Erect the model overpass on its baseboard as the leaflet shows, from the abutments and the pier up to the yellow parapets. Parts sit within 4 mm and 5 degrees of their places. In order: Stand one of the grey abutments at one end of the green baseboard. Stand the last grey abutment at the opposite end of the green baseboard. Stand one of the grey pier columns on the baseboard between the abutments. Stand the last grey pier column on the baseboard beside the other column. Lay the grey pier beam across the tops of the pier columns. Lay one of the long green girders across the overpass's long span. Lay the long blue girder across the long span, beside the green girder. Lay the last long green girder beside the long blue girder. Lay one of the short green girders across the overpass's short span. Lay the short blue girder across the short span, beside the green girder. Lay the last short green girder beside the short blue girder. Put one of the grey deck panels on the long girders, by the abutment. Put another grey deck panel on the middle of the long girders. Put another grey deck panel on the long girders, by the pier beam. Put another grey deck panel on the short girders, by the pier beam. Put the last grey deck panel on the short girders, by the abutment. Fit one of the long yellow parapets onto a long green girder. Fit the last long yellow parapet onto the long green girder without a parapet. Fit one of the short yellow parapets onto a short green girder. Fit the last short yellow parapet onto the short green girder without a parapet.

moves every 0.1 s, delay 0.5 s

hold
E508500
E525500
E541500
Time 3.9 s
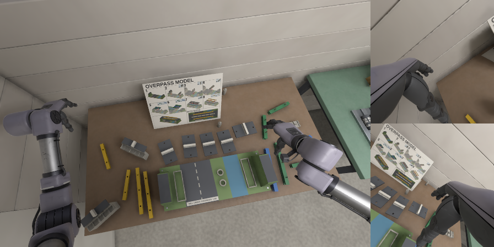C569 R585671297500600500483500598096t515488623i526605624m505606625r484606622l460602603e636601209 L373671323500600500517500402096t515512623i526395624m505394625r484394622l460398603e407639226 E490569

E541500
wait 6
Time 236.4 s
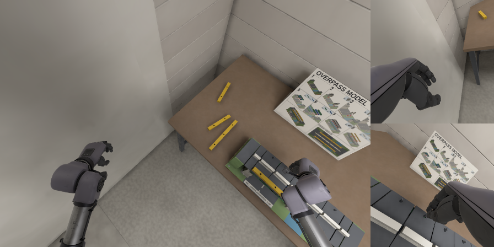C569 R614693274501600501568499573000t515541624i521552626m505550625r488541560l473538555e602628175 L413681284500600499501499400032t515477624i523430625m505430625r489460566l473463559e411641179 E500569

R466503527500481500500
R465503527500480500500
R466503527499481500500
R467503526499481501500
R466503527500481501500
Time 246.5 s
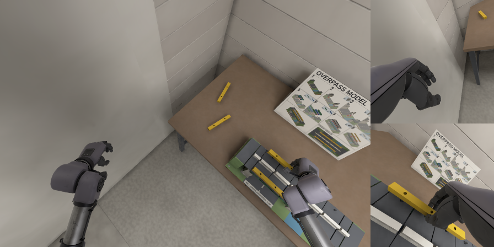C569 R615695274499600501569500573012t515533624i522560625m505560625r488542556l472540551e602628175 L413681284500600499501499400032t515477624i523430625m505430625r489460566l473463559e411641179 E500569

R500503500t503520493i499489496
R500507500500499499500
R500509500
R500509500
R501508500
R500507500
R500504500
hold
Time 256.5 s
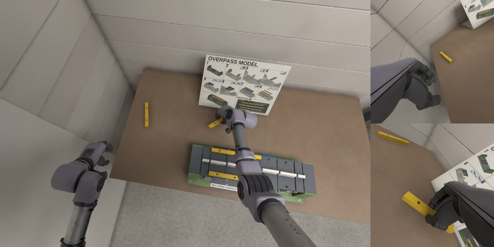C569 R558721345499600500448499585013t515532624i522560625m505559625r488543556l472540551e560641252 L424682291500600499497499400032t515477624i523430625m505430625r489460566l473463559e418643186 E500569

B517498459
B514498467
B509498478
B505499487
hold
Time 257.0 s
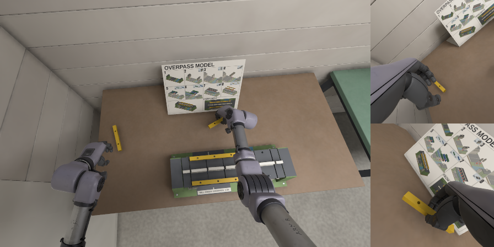C569 R551722340499600500447499585013t515532624i522560625m505559625r488543556l472540551e554642248 L417683285500600499498499400032t515477624i523430625m505430625r489460566l473463559e413644180 E500569

hold
hold
hold
hold
R500488500500501500500
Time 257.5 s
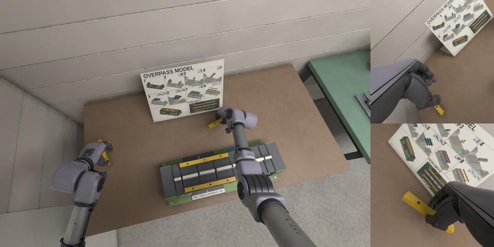C569 R551721342499600500446499584013t515532624i522560625m505559625r488543556l472540551e554641250 L418681285500600499499499400032t515477624i523430625m505430625r489460566l473463559e413642181 E500569

R500475499500502500500
R502462495500503500500
R504456489500504500500
R508459479499505500500
R512464468499505501500
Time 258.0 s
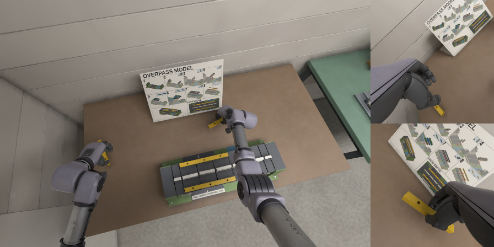C569 R551720343500600500444500583013t515532624i522560625m505559625r488543556l472540551e557640251 L420681283500600499501499400032t515477624i523430625m505430625r489460566l473463559e418642178 E500569

R515476459499504501500
R518485453500504500500
R518492451500505500500
R519495450499505501500
R518497451499504501500
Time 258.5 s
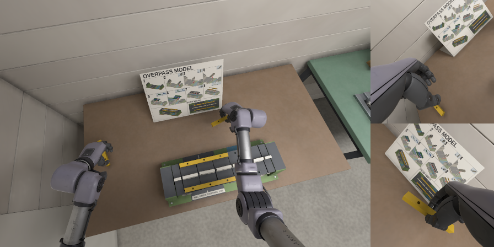C569 R554700336500600500451500587013t515532624i522560625m505559625r488543556l472540551e557646239 L420681283501600499501499400032t515477624i523430625m505430625r489460566l473463559e418642178 E500569

R518497452499504500500
R518497450499505500500
R519497451500505501500
R519497450500504501500
R519498451499504500500
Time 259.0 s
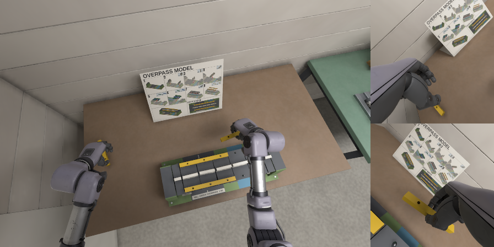C569 R563693311499600501458499591013t515532624i522560625m505559625r488543556l472540551e564652213 L420681283501600499501499400032t515477624i523430625m505430625r489460566l473463559e418642179 E500569

R517501454499504500500
R515504460500504500500
R510509473500503501500
R505511486
R502508496500501500500
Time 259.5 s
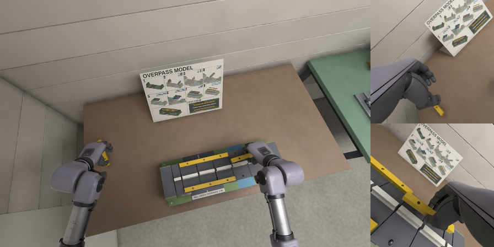C569 R574691285499600501466499594013t515532624i522560625m505559625r488543556l472540551e580646185 L420681283501600499501499400032t515477624i523430625m505430625r489460566l473463559e418642179 E500569

hold
hold
R500500500
hold
hold
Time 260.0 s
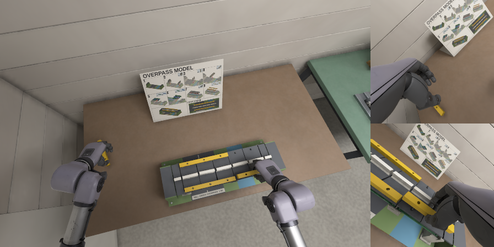C569 R579695270498600500471499596013t515532624i522560625m505559625r488543556l472540551e592634167 L420681283500600499501499400032t515477624i523430625m505430625r489460566l473463559e418642178 E500569

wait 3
R499500501
Rt501519494m500490495
hold
hold
R500503498
R499507497501500499500
R499509497
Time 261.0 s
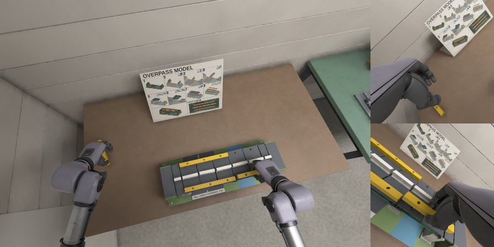C569 R579695270498600500471499596013t515532624i522560625m505559625r488543556l472540551e591635167 L420681283500600499501499400032t515477624i523430625m505430625r489460566l473463559e418642178 E500569

R499509499
R500508500
R500508500
hold
hold
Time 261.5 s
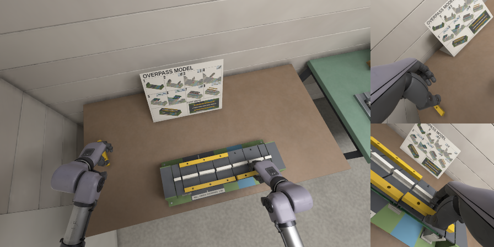C569 R579697269499600501472499596013t515531624i522559625m505559625r488543556l472540551e590635166 L420681283500600499501499400032t515477624i523430625m505430625r489460566l473463559e418642178 E500569

hold
hold
hold
R501501500t501510497i500495499m500495498 L496505502500504500500t500502500i500498500m500497500
R501502500t499500500i500499500m500499500 L492511504500509500500
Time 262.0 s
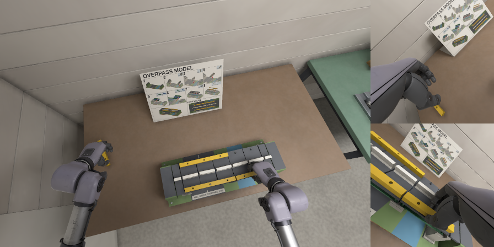C569 R579700269499600501472499596013t515531624i522559625m505559625r488543556l472540551e587636166 L420681283500600499501499400032t515477624i523430625m505430625r489460566l473463559e418642178 E500569

Rt500499500i500501500m500501500 L487517505500513500500
L485520506500516500500
Rt500500499i500501500m500501500 L483522507500518500500
Rt500499500i500501500m500501500 L483521508501518500500
R500499500t500495500i501506500m500506500 L483521508501518500500
R500497500t500493500i501508500m500510500r500498505l500499504 L483522508500517500500
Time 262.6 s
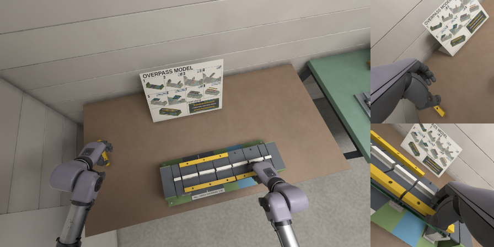C569 R579701269499600501472499596014t515531624i522560625m505559625r488543556l472540551e587636167 L418684284500600499495499400035t515478624i523428625m505428625r489460566l473463559e414640179 E500569

R500490500t500495500m500508500r500499505l501497505 L483522508500518500500
R501482502500501500500t501499500m500504500r500499505l501498506 L484522507500518500500
R504473512500506500500r500499506l500499505 L483522507500518500500
R508466522500511500500 L484522508500518500500
R510463530500514499500r500499504l500500502 L483521509500518500500
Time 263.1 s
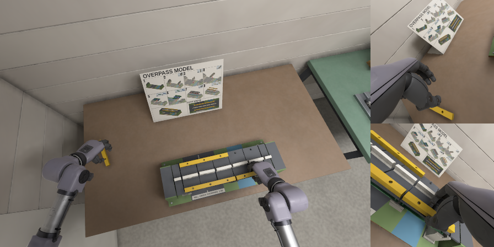C569 R579701269499600501472499596019t514528624i522562625m505562625r488543556l472540551e587636167 L409695288500600500463499407036t515479624i523428625m505427625r489460566l473463559e400635186 E500569

R511467531499514499500 L484521508500518500500
R508481526499512500500 L483522508500518500500
R506495518499508500500 L484522508500517500500
R503502509500504500500 L486518506500515500500
L490513504500511500500
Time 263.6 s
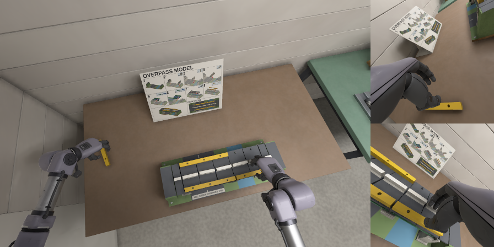C569 R581689274499600501480499598030t515524624i522569625m505570625r489540564l473538558e591636169 L400707292500600500434499425036t515479624i523428625m505427625r489460566l473463559e397635200 E500569

L495507502500506501500
hold
hold
hold
hold
